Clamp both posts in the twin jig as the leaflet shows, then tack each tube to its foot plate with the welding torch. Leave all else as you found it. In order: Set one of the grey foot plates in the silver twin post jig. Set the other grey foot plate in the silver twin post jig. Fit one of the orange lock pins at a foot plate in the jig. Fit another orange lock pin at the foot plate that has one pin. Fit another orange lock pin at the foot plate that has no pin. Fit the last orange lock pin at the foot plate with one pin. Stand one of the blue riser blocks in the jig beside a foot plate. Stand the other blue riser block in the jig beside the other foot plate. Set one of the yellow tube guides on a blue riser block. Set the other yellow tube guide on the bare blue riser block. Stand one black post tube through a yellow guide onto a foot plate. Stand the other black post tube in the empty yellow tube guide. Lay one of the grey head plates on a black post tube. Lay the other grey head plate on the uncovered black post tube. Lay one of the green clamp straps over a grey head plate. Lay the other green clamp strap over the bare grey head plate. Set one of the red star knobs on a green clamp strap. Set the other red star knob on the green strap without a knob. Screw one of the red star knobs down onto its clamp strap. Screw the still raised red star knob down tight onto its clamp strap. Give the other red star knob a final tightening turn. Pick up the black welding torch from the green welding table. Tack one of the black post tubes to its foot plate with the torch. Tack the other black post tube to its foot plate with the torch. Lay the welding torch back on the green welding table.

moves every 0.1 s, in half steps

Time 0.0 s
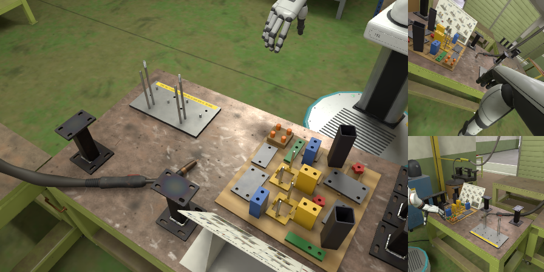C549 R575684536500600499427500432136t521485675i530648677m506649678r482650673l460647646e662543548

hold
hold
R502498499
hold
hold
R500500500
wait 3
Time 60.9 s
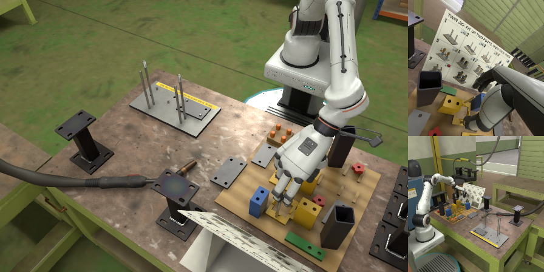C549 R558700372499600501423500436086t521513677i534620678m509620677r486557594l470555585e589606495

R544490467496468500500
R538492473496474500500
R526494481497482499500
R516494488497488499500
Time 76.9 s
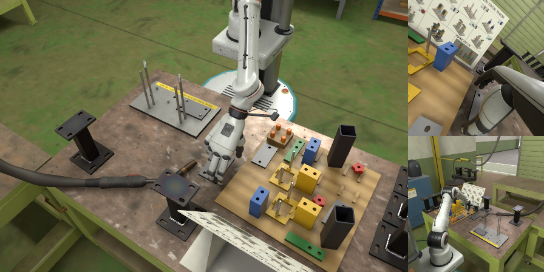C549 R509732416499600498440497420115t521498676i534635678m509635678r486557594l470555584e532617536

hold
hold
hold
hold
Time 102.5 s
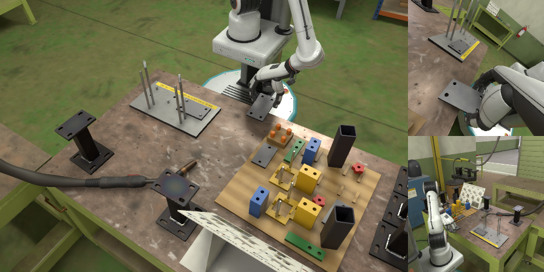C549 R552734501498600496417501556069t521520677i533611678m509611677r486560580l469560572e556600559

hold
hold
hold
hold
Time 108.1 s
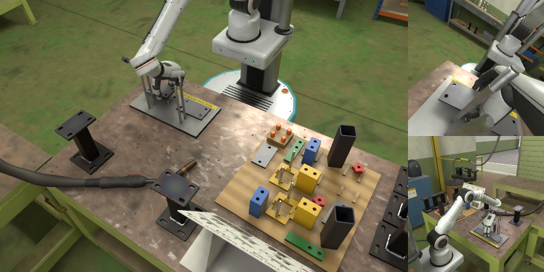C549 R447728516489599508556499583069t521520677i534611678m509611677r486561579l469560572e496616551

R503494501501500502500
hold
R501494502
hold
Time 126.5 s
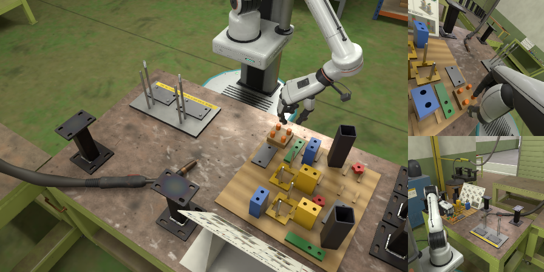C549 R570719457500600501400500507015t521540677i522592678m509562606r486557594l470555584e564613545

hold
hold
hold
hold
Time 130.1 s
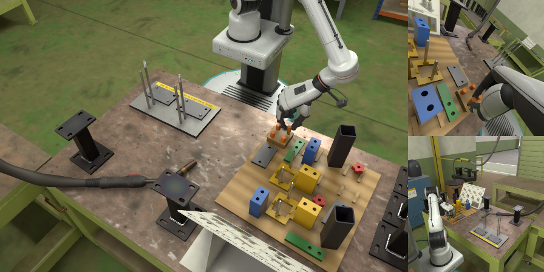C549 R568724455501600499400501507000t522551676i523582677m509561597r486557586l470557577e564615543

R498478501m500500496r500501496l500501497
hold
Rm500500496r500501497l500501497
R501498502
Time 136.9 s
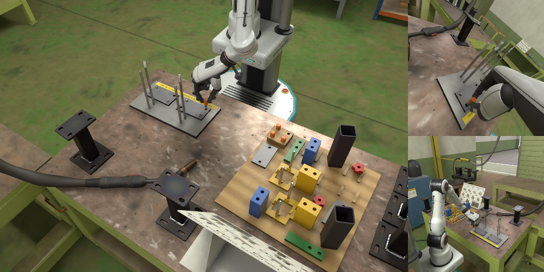C549 R490723495495600501400495508001t521551676i523582677m509564589r486560580l469559572e534591572

R500518504
R500518504
R499512503
R499508503
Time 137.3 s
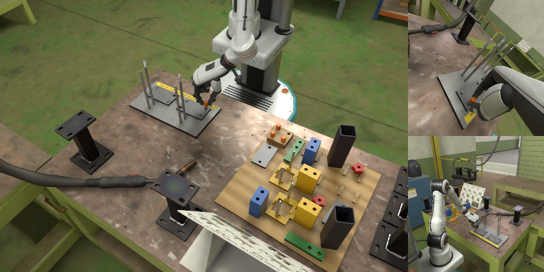C549 R490727495495600501400495508001t521551676i523582677m509564589r486560580l469559572e533592569

R499508503
R500506500
R500504500
hold
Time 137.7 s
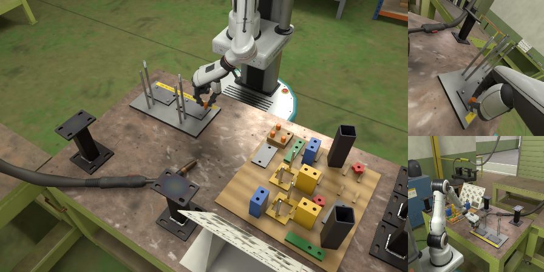C549 R489728495495600501400495508001t521551676i523582677m509564589r486560580l469559572e533593568

hold
hold
R499506503
R499512503
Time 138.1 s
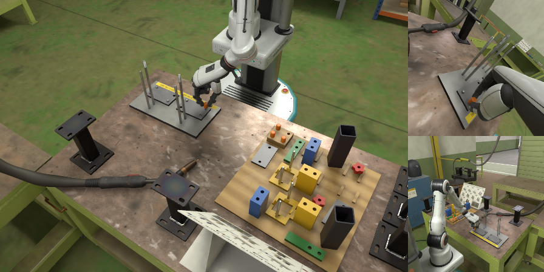C549 R489729495495600501400495508001t521551676i523582677m509564589r486560580l469559572e533593568

R499516503
R501516502
R501518502
R499520503
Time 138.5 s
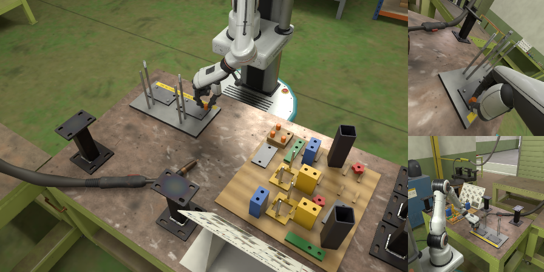C549 R490731495495600501400495508001t521551676i523582677m509564589r486560580l469559572e533593566

R499522503
R501518502
hold
hold
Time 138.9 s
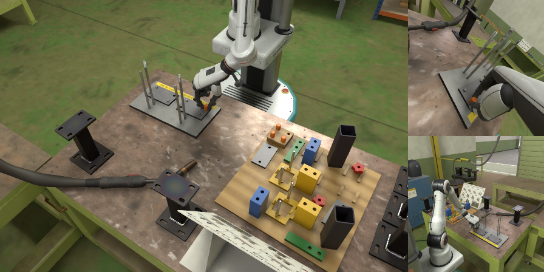C549 R490732495494600500400494508001t521551675i523582677m509564589r486560580l469559572e533594566

R498512501t503521492i504479492
R498508501t500502499i500498499
R498504501t500499500i500501500
R500502500t500499500i500501500
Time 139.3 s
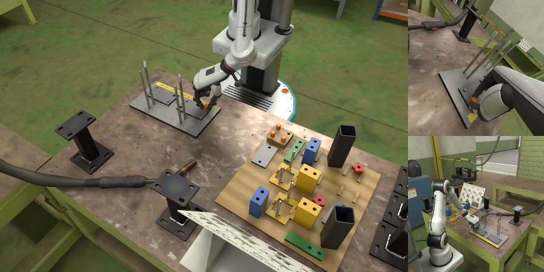C549 R489732495495600501400495508003t520549675i522584677m509564589r486560580l469559572e533594566

R501500502t500499500i500501500
Rt500498500i499502500
Rt501492500i499507500m500500503r500498503l500499502
R498498501t501492501i499508500m500498510r500497509l501497507
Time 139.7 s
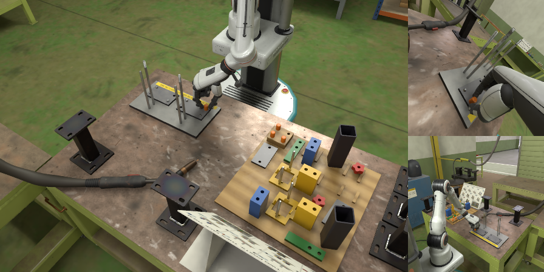C549 R490733495495600501400495508008t520546676i522587677m509564590r486560580l469559572e533594566

Rt501495501i500505501m500499507r500500507l501498505
Rm500496507r500499504l502497505
Rm499498506r500500503l501499506
hold
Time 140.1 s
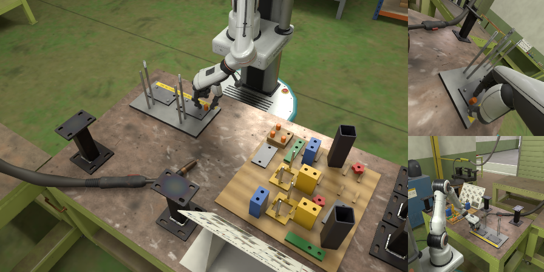C549 R489732495495600501400495508014t521541677i522593678m510560599r486558587l470555579e533594566

Rr500500503l500501504
Rm500501502r500500503
Rm500501502r500500503l500500501
Rm500501502
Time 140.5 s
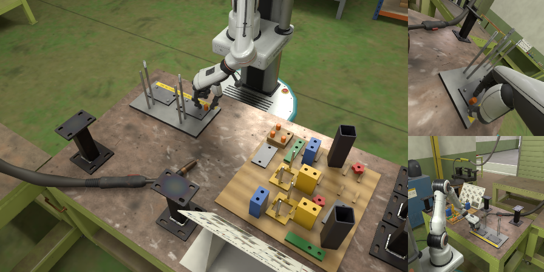C549 R489732495495600501400495508014t521541677i522593679m509560603r486558592l469556584e533594566

Rm500501502r500499502
hold
hold
hold
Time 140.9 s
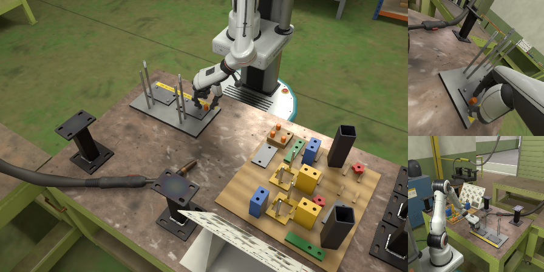C549 R489732495495600501400495508015t521541677i522593679m509561605r486557594l469555584e533594566

hold
hold
R501482502
R503464501
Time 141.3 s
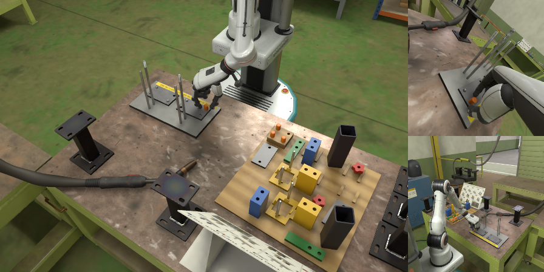C549 R490731495495600501400495508015t521541677i522593678m509561605r486557594l469555584e533593567

R517460494499502498500
R537466484
R558468474501504497500
R576468465501506497500
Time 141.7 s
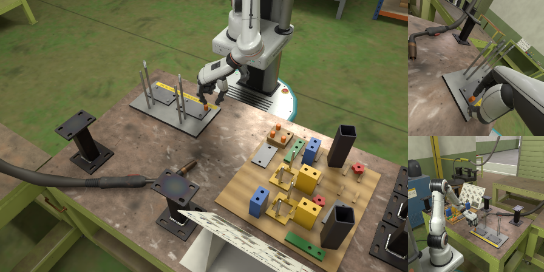C549 R497723492496600501401496509015t521541677i522593679m509561605r486557594l469555584e536592570

R587466459500508496500
R593468459500510496500
R597472457500514496500
R596478455498516496500
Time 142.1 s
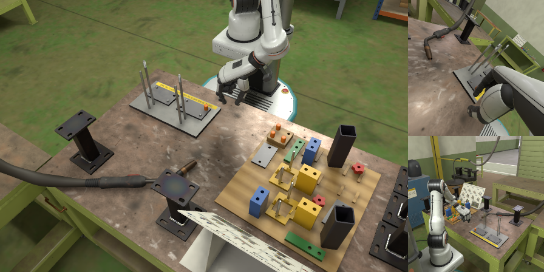C549 R517716483497600501402497518015t521541677i522593678m509561605r486557594l469555584e542594565

R596486455498516496500
R596494455497516495500
R599498452499512494500
R597500452500508496500
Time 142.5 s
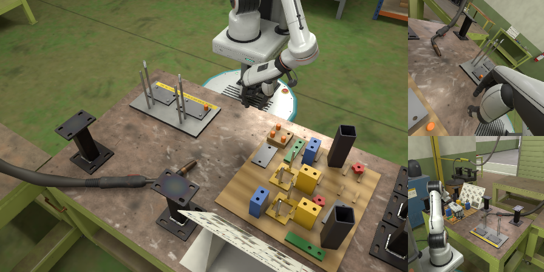C549 R539714473499600500404499529015t521541677i522593678m509561605r486557594l469555584e550600556

R595502453
R587504459499504498500i499499500
R570508466
R552512474
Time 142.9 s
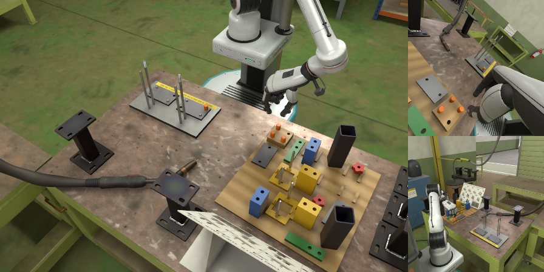C549 R558715465498600500405499532014t521541677i522593679m509561605r486557594l469555584e559610547

R529518486498500496500
R509520496
R500514500
hold
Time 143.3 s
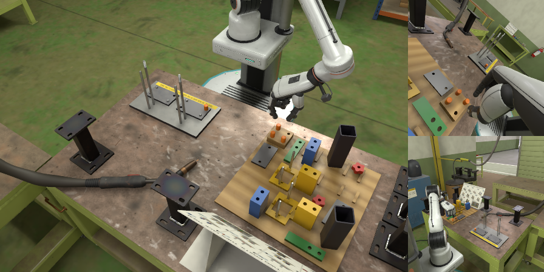C549 R562719463500600500405500532014t521541677i521592679m509561605r486557594l469555584e561613544

hold
hold
hold
hold
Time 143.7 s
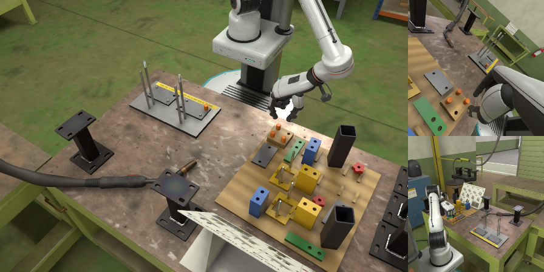C549 R562719463500600500405500532014t521541677i521592679m509561605r486557594l469555584e561612545

hold
hold
hold
hold
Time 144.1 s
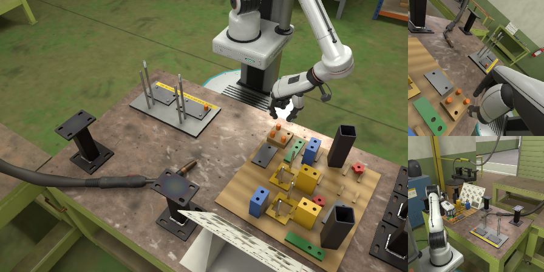C549 R562719463500600500405500532014t521541677i521592679m509561605r486557594l469555584e561612545

hold
hold
hold
R498500501
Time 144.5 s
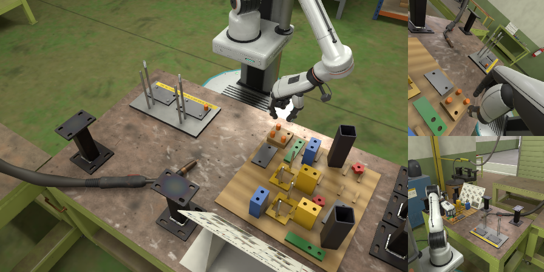C549 R562719463500600500405500532014t521541677i521592679m509561605r486557594l469555584e561612545

R492514497
R487528495
R487534497
R493530499
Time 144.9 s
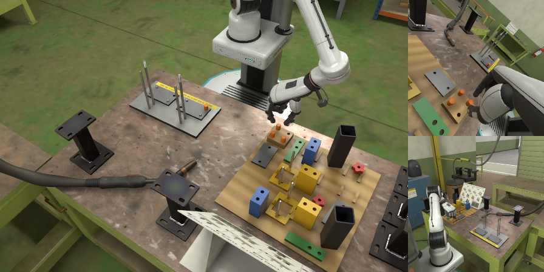C549 R560724461500600500405500532014t521541677i521592679m509561605r486557594l469555584e560615542

R496526500
R496522500
R496512502
hold
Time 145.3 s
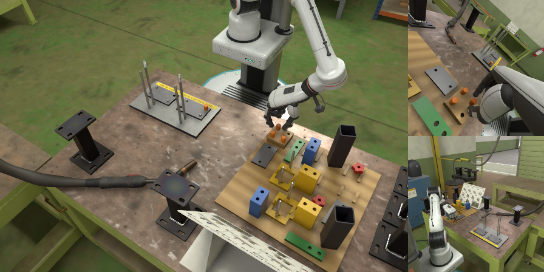C549 R559729461500600500405500532014t521541677i521592679m509561605r486557594l469555584e561616541

hold
hold
hold
Rt500503500i500495500
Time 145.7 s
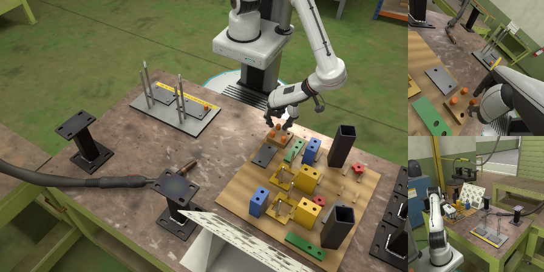C549 R559729461500600500405500532014t521541677i521592679m509561605r486557594l469555584e561616541

Rt500509500i501489500
Rt500503500i500496499
Rt501512497i502487496m500500498r500501498l501500499
Rt502526491i504475490m500500496r500500496l501501496
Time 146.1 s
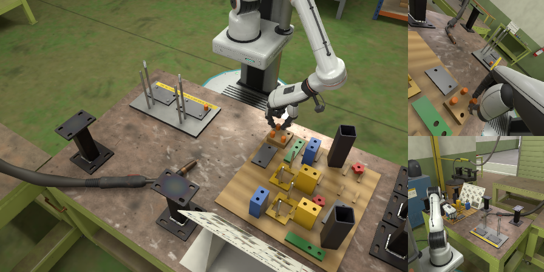C549 R559729461500600500405500532004t521547676i522583677m509562605r486557594l469555584e561616541

Rt504539484i507463483m500500495r500500496
R500494500t504540483i507463482m500500495r500500496l501501496
R500478500t505539483m500500495r500500496l501501497
R499462503m500500496r500500496l501501497
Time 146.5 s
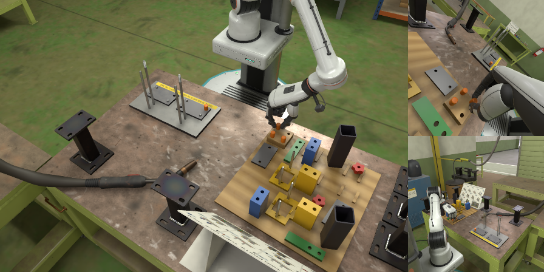C549 R559728461500600500405500532000t520550676i524581677m509562598r486557588l470557579e561616541

R499460503m500500496r500501496l500501497
R499470503502500499500m500500496r500501496l500501497
R500482500
Rt506538484m500500496r499501496l500501497
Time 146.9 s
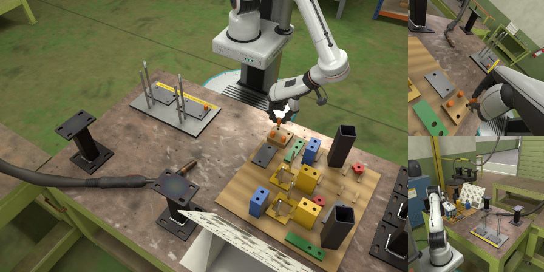C549 R559721461501600500405501532000t520550676i524581677m509562594r486558583l470558575e560614543

hold
Rm500501497r499501497l500501498
Rt507538483m500502498r500502498
hold
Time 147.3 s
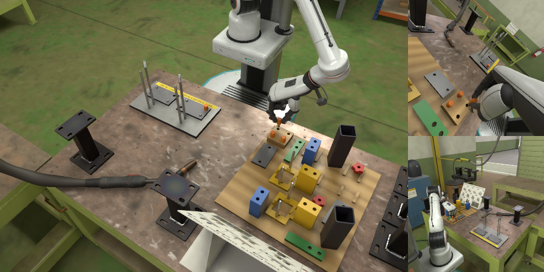C549 R559721461500600500405500532001t520550676i524581677m509563590r486559580l469559573e560614543

hold
hold
hold
hold
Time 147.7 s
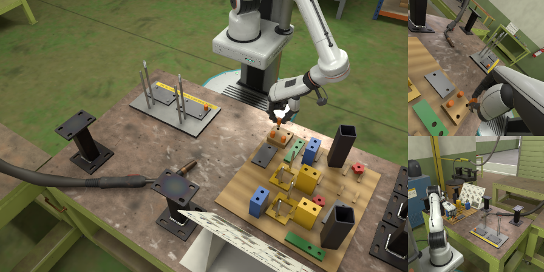C549 R559721461500600500405500532001t521550675i524582677m509564589r486560580l469559573e560614543

hold
hold
hold
hold
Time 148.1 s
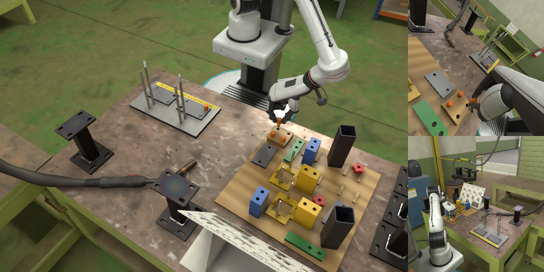C549 R559721461500600500405500532001t521550675i524582677m509564589r486560580l469559573e560614543

hold
Rt508538484r499501499
hold
hold
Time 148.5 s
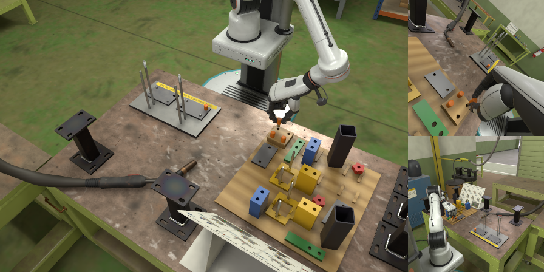C549 R559721461500600500405500532001t521550676i524581677m509564589r485560579l469559572e560614543

hold
hold
hold
R483496511
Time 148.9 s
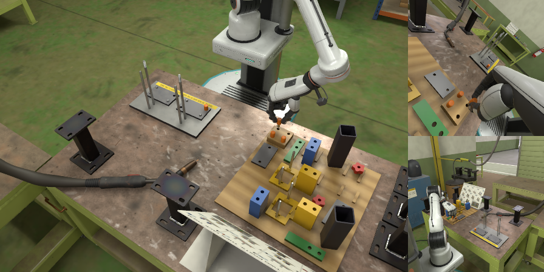C549 R559721461500600500405500532001t521550676i524581677m509564589r485560579l469559572e560614543

R466492521
R446486531500500500500
R433482540501500502500
R418482547
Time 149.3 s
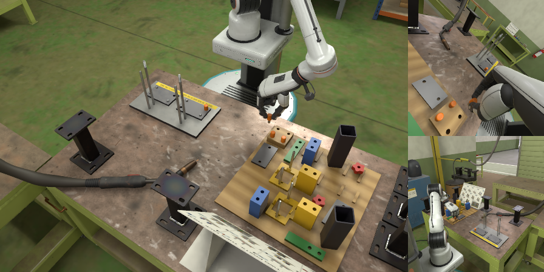C549 R550720466500600500405500532001t521550676i524581677m509564589r485560579l469559572e554607548

R413482549
R411482550500502504500
R409482551501502506500
R408484549501502506500
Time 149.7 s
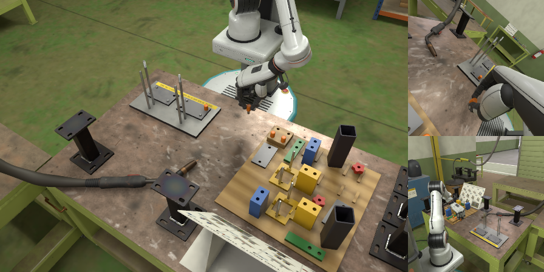C549 R529716477499600500405499532001t521550676i524581677m509564589r485560579l469559572e546599557

R408486548
R405490547501502506500t508538483r500501500
R404494545
R403500539500502504500
